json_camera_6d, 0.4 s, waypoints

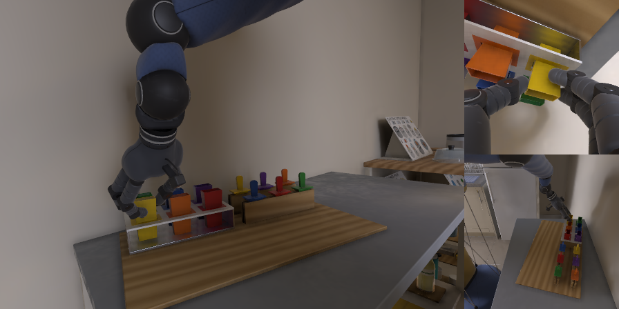R -181 103 537, -30 73 61, -74 23 -63, 31, tips 0 -28 176, 15 18 175, -15 33 179. Camera 256, -5 -99 -11
{"arm": {"position": [-0.181, 0.103, 0.537], "rotation": [0.603, 0.639, -0.477, -0.741, 0.227, -0.632], "gripper": 0.031, "thumb": [0.000, -0.028, 0.176], "index": [0.015, 0.018, 0.175], "middle": [-0.015, 0.033, 0.179]}}

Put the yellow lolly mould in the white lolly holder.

{"arm": {"position": [-0.181, 0.104, 0.537], "rotation": [0.602, 0.641, -0.477, -0.741, 0.225, -0.633], "gripper": 0.016, "thumb": [0.000, -0.020, 0.174], "index": [0.015, 0.018, 0.175], "middle": [-0.015, 0.019, 0.175]}}
